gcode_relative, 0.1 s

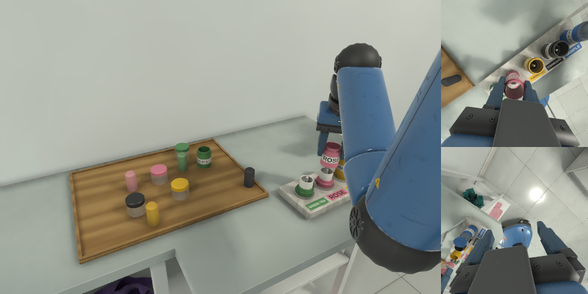R 637 -213 205, 0 0 -100, -17 -99 0, 94. L 502 174 123, 24 -5 -97, -21 -98 0, 40. Base. Camera -103 397 475, 86 6 -51, 8 -100 1

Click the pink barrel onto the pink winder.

T2 G91 G1 X-0.8 Y-0.2 Z-1.4 A0.0 B0.0 C0.0 S35.2
